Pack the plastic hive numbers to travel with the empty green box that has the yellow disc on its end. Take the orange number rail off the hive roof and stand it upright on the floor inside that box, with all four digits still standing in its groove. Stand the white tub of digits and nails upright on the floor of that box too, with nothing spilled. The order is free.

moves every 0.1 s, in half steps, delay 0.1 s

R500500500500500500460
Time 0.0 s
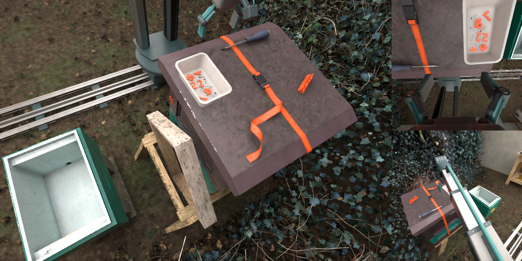C566 R529598370500600500412500452096e522548393

R509500498500500500460
R520502496500502500460
R543504493500506500500
R564504490500512500460
R581506486500522500463
R590506484500532500500
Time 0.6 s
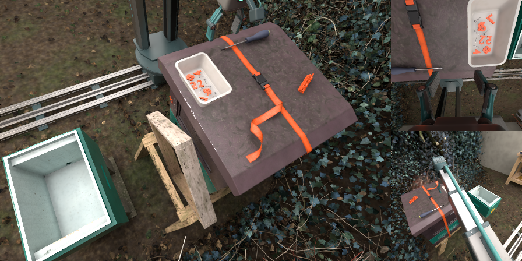C566 R534598369500600500411500454067e527548392

R597508483500542500500
R600508483500546500500
R601508482500548500500
R604506482499548498500
R603506481499548498500
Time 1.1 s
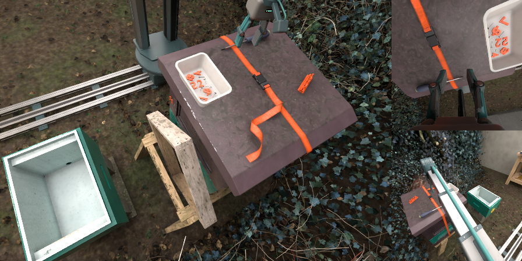C566 R554599365499600500402499480044e545549388

R604506482499548498500
R601508482500548500500
R601508482502548499500
R603508484502548499500
R604508482500548500500
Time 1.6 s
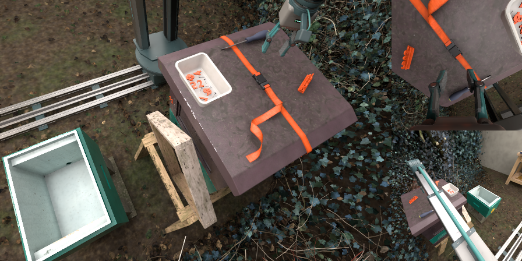C566 R575601362499600500401499514044e564550383

R604506482500548500500
R603506481499548498500
R604508482499546498500
R609508481499544498500
R607508483500536500500
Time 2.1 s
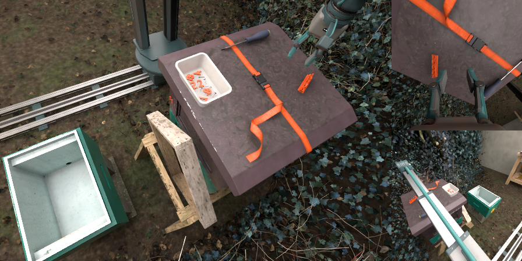C566 R596602358500600500411500547044e583551378

R601508482500526500500
R584506486
R565504488
R541502493
hold
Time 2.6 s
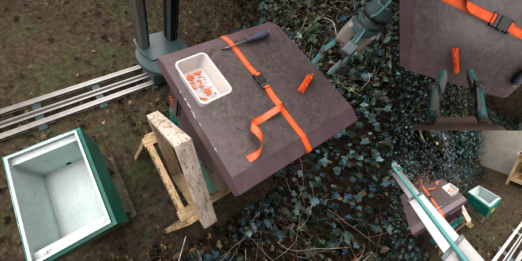C566 R615604354499600500421500561044e601552374

R507500499
hold
hold
R498510501
R497522503
R494540505
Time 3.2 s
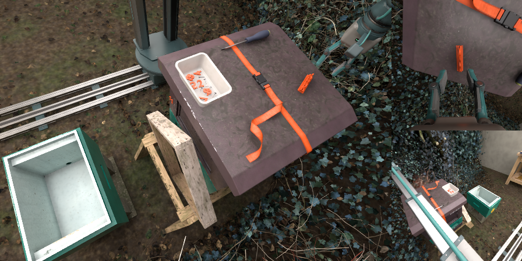C566 R618604354500600500421500561044e603552374

R491556505
R489568506
R489574506
R494568505
R497558503
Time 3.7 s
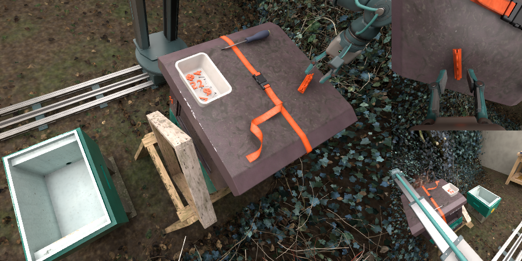C566 R616616355500600500421500561044e602562375

R498544501
R500534500
R500522500
hold
hold
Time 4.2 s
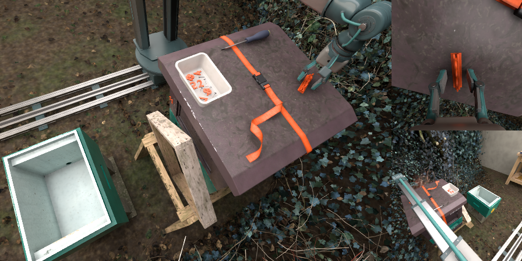C566 R616625355500600500421500561044e601571375

R500500500500500500460
R500500500500500500460
R500500500500500500460
R500500500500500500460
hold
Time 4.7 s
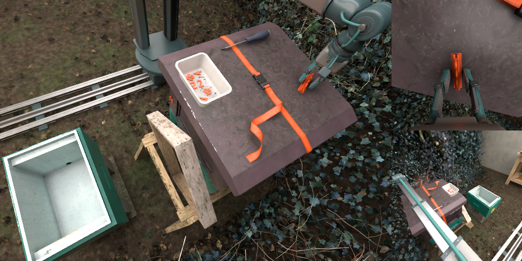C566 R616625355500600500421500561023e601571375

hold
hold
hold
hold
hold
R500488500
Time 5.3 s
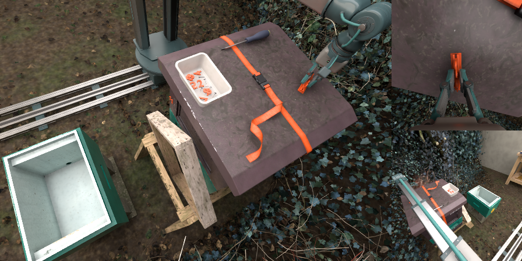C566 R616625355500600500421500561011e601571375

R500472500
R500450500
R500434500
R500424500
R500420500
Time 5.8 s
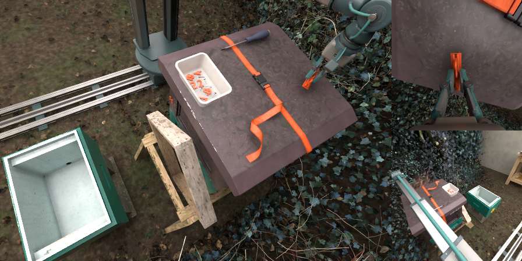C566 R616617355500600500421500561011e601565375

R501430502
R500448500
R500468500
R500486500
hold
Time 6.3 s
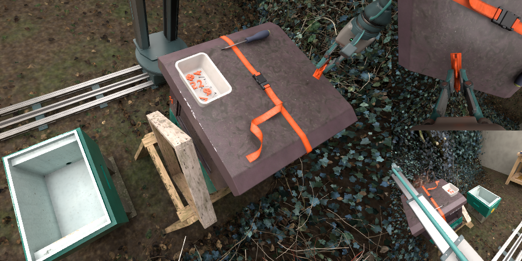C566 R616605355500600500421500561011e601554375

hold
hold
B500498500
B500494500
B500487500
B500479500
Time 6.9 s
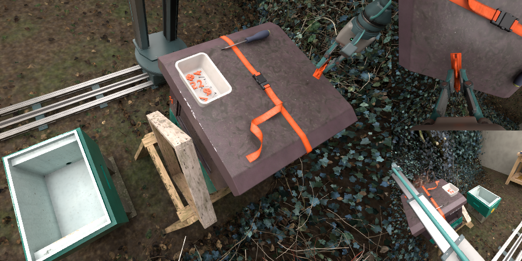C566 R615605355500600500421500561011e601553375

B500471500
B500464500
B500458500
B500452500
B500446499
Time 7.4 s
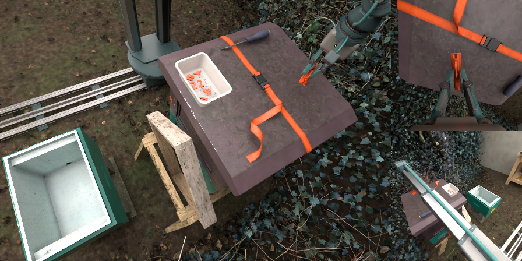C566 R600605346500600500421500561011e587553367

B500441499
B501437500
B501433500
B500429500
B500427499
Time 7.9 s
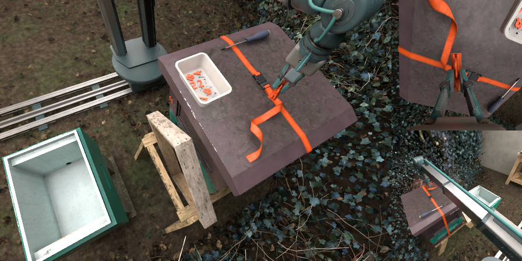C566 R572605330500600500421500561011e560553352

B500425499
B500424500
B501423500
B501423500
B500425499
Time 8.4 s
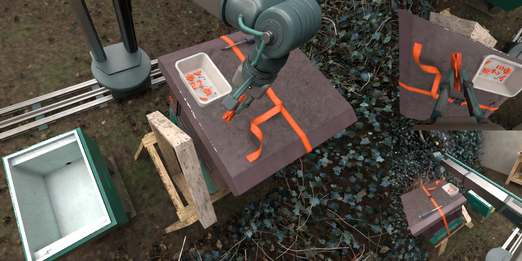C566 R537605311500600500421500562011e526553333

B500427500
B501429500
B501432500
B500436499
B500441499
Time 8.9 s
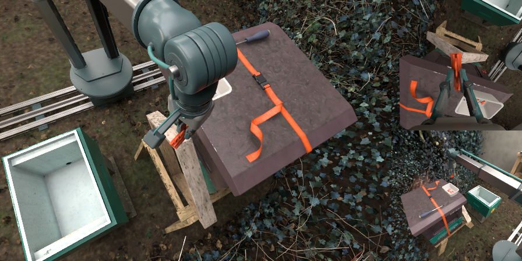C566 R505605293500600500421500562011e494553315

B501446500
B501451500
B500457500
B500464500
B500471500
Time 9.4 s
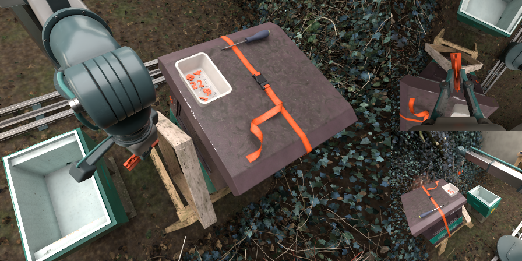C566 R482605281500600500421500562011e469553301

B500478500
B500485500
B500493500
hold
hold
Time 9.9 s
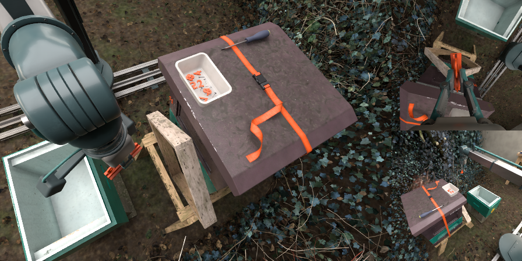C566 R475605277500600500421500562011e460553297

R492510499
R481522495
R465540492
R454554491500496500500
R437572489500490500500
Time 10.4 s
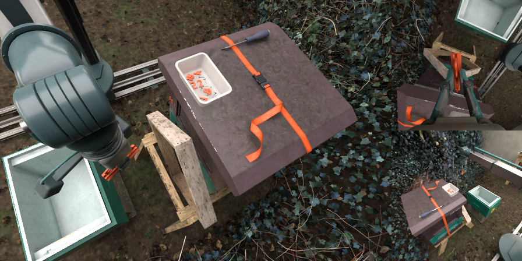C566 R472609276500600500421500562011e458556296

R425586486500480500500
R415596481500470500500
R412602481500462500500
R410602481500456500500
R409604483500454500500
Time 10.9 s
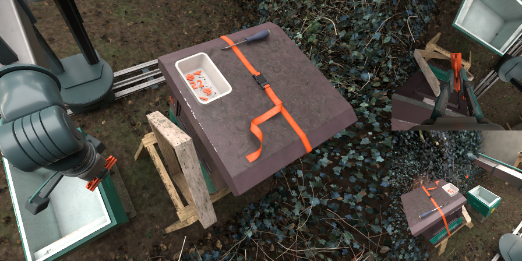C566 R456627273500600500412500547011e445571294

R409604483500454500500
R409604483500454500500
R409604483498454501500
R411604482498454501500
R410604481498454501500
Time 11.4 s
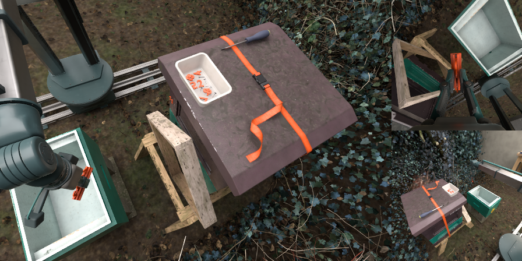C566 R437648269500600500401500515011e428590292

R410604481500454500500
R408604482500454500500
R409604483500454500500
R412604484500454500500
R414606482500454500500
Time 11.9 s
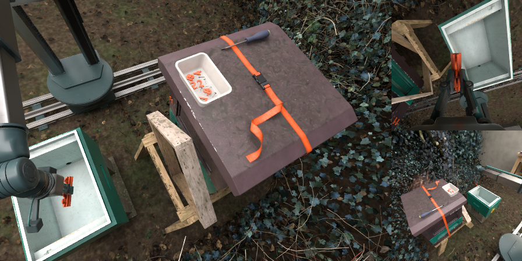C566 R419670266500600500402500483011e411609289

R418610484500456500500
R421612485498458501500
R427614487498466501500
R436614488498476501500
R451606491500486500500
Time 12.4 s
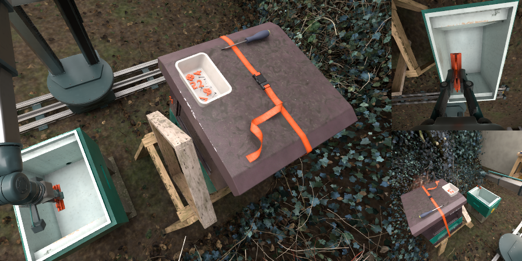C566 R402693263500600500411500455011e396629286

R465594492
R479574496
R490554498
R496534501
hold
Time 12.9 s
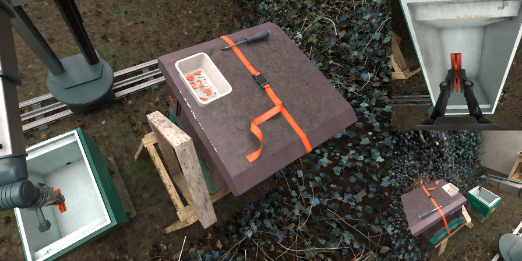C566 R396710261500600500413500451011e390645285

hold
hold
hold
R500512500
R498528501
R497552500
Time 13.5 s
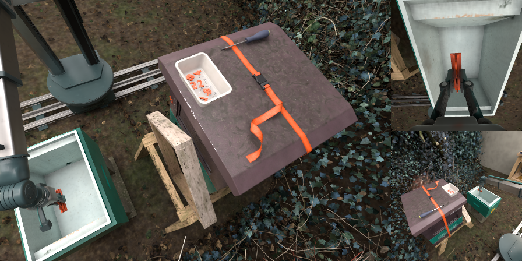C566 R396712261500600500413500451011e390647285

R496572501
R494596502
R493614503
R493628503
R491634502
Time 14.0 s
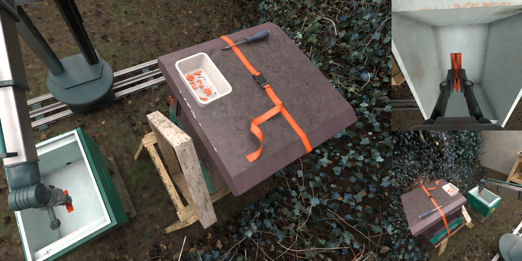C566 R395729262500600500413500451011e389661285

R494638502
R496638501
R498640501
R500638500
R500636500
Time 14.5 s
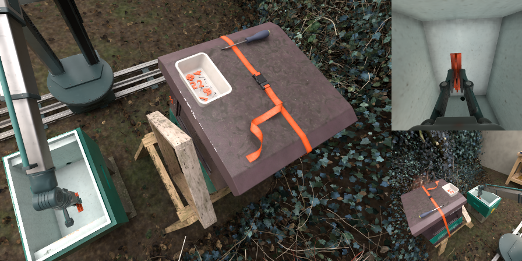C566 R394757262500600500413500451011e388687284

R500632500
R500620500
R500604500
R498582501
R500560500
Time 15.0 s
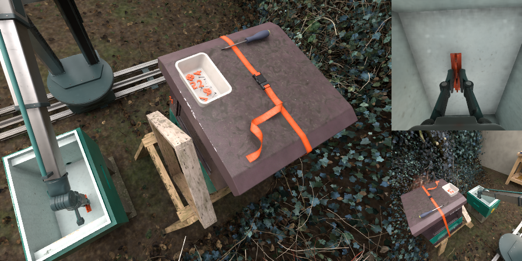C566 R394783262500600500413500451011e389711283

R498544501
R500532500
hold
hold
R500502500
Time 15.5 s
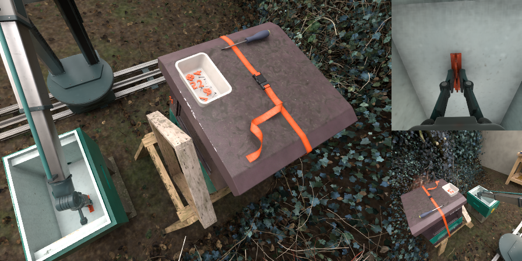C566 R394791262500600500413500451011e389720282

hold
hold
R500500500500500500533
hold
hold
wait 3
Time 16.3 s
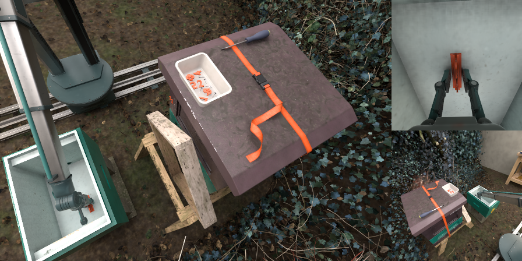C566 R394791262500600500413500451033e389720282

hold
hold
R500492500
R500480500
R500456500
R500432500
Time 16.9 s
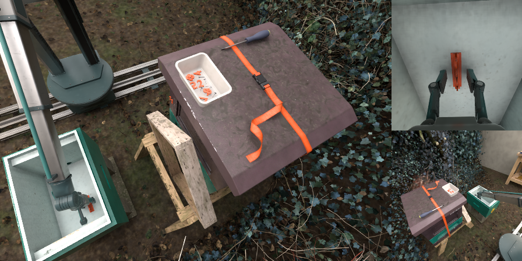C566 R394789262500600500413500451044e389719282

R500404500
R500382500
R500366500
R500356500
R501354502
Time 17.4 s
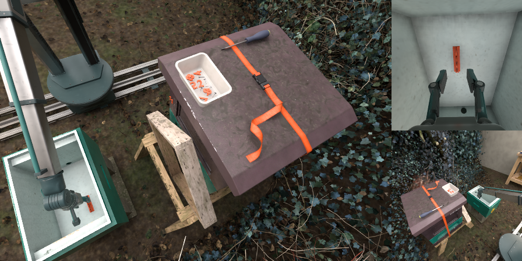C566 R394768262500600500413500451044e388701283

R501352502
R503352500
R505352503
R512354508
R521356514
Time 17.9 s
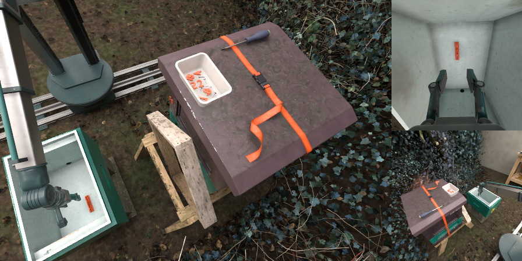C566 R395737262500600500413500451044e388673285

R531358519502500499500
R539362525
R546364532503500497500
R555368536502500496500
R561372541502500496500
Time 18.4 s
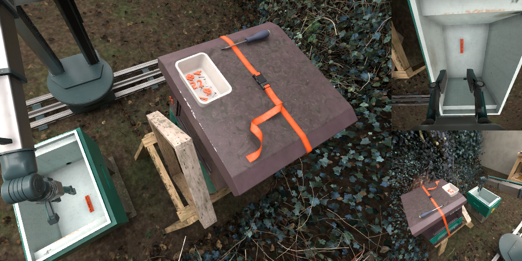C566 R402708267501600501413501451044e393647289

R567376544503498495500
R572380547
R576382549503498495500
R580386551503500495500
R578386552503500495500
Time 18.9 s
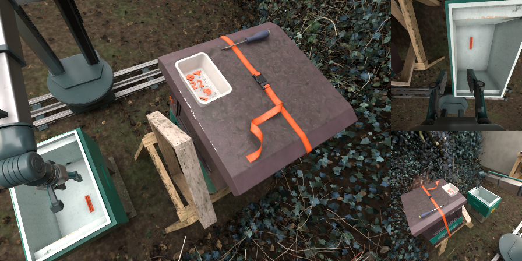C566 R416683276504600502413505451044e403624297

R578388552503500495500
R581388553
R581388553503498495500
R581388553503498495500
R578388552503498495500
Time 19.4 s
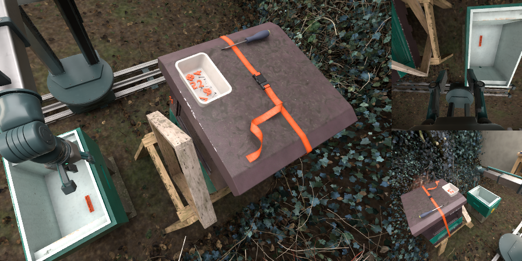C566 R432660287507600504414508450044e416604306

R581386553503500495500
R581386553503500495500
R583388554
R583390554503498495500
R585394557
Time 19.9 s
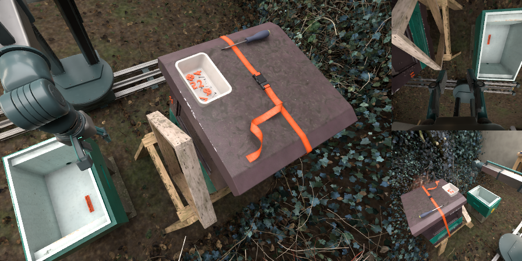C566 R449636298510599506414512450044e429584315

R592400559503498495500
R596408564503500495500
R603416566503500495500
R605424569503498495500
R610436573503498495500
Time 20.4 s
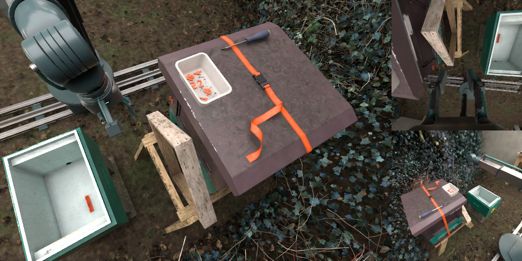C566 R468617310514599508415516450044e444566324

R616444576
R617456578505500496500
R620466578
R612476574
R603486566
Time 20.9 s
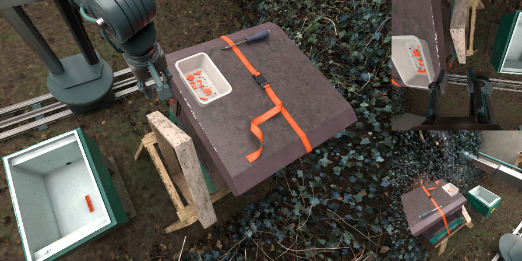C566 R492606325516598510416519450044e464556336

R584492556
R565498542
R541500528
R523500515
hold
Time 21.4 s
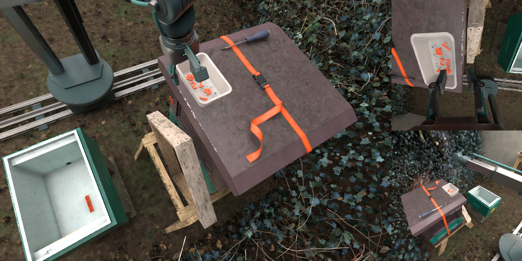C566 R507605335516598510416519450044e479555345

hold
hold
hold
R503510500
R507522505
R511542507
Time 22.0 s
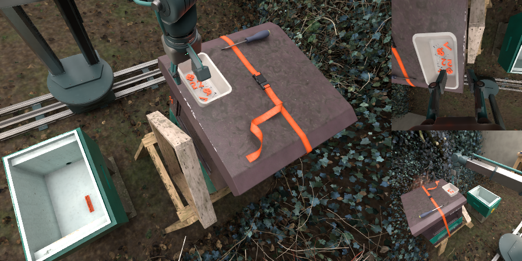C566 R508606336516598510416519450044e480555346

R513554510
R513558507499500498500
R511556507
R508546504
R505536503
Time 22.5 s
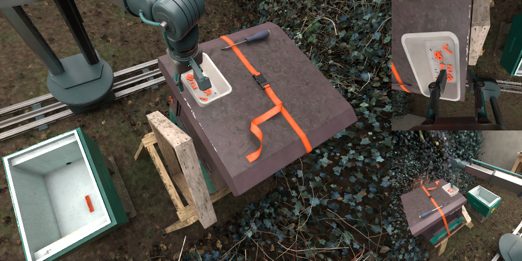C566 R510616337517598510416519450044e481564347

R504524502
hold
hold
R500500500500500500460
R500500500500500500460
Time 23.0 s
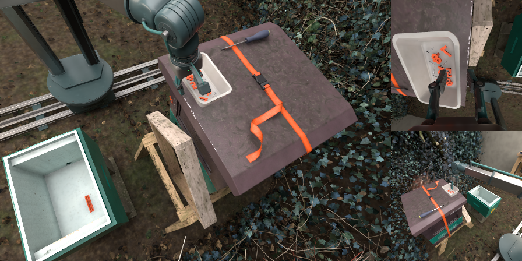C566 R511620338517598510416520450044e482568348

R500500500500500500460
R500500500500500500463
hold
hold
hold
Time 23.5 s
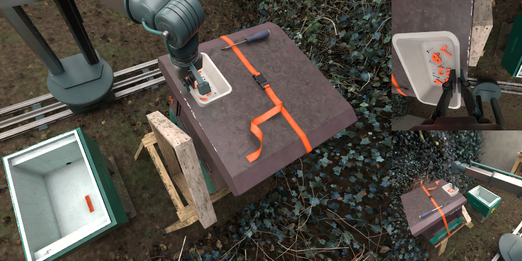C566 R511620338517598510416520450002e482568348

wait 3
R500490500
R500478500
R500462500
R500450500
R500442500
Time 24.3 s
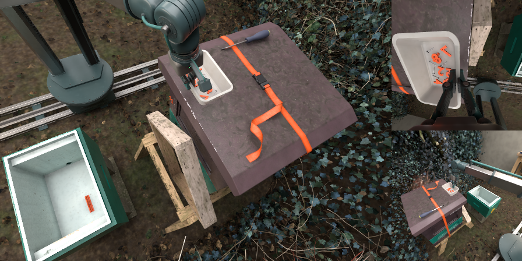C566 R511616338517598510416519450002e482565348

R500440500
R500448500
R500460500
R500476500
hold
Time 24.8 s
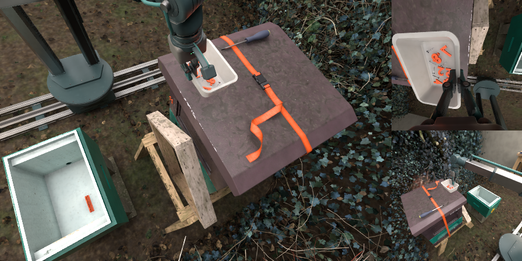C566 R511606338517598510416519450002e482556347

hold
hold
hold
R486500496
R470500488
R444500479
